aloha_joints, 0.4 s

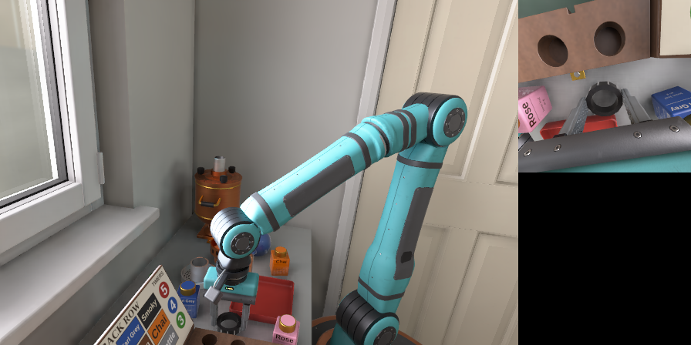R joints -60 -11 131 0 59 121, 279 372 29, 0 0 -100, 87 49 0, 56. Camera -66 806 558, 54 -79 -30, -81 -58 8
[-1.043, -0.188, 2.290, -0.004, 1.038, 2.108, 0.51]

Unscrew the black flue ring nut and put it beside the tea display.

[-1.047, -0.173, 2.307, -0.006, 1.007, 2.133, 0.42]
